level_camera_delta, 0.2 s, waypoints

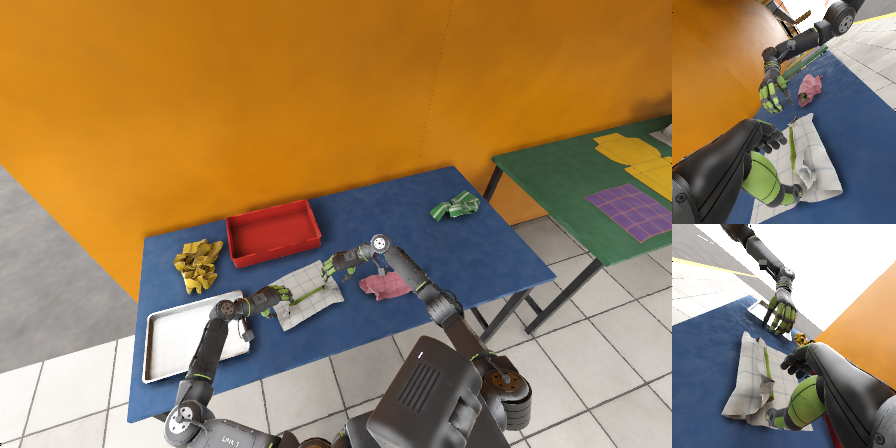R -19 1018 641, -37 92 -9, -90 -38 -20, 61, tips 15 9 124, 21 86 126, 4 85 125, -13 86 121, -26 83 111. L -208 1026 530, 29 93 22, -74 37 -56, 64, tips 15 -9 124, 21 -88 126, 4 -88 125, -13 -88 122, -28 -94 107. Base. Camera 1909, -1 74 67, 100 2 0

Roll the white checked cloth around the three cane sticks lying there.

R506508497499499506492t500509500i500495500m500497500r500500500l499504499 L500505499504501495491t500493500i500502500m500500499r500504500l500507502 B500500500
